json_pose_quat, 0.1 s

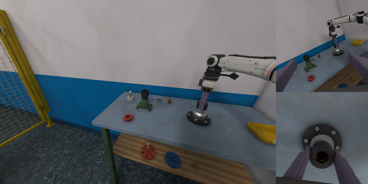R 483 -551 97, 0 0 -100, -49 87 0, 54. L 325 167 309, 37 -93 -7, -92 -36 -14, 128. Camera 158 -30 397, 87 -30 -40, -33 -95 0
{"right": {"position": [0.483, -0.551, 0.097], "rotation": [0.001, 0.252, -0.968, 0.002], "gripper": 0.054}, "left": {"position": [0.325, 0.167, 0.309], "rotation": [0.341, 0.575, -0.452, 0.590], "gripper": 0.128}}

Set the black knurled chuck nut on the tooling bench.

{"right": {"position": [0.483, -0.551, 0.099], "rotation": [0.000, 0.459, -0.888, 0.002], "gripper": 0.044}, "left": {"rotation": [0.341, 0.575, -0.452, 0.591]}}
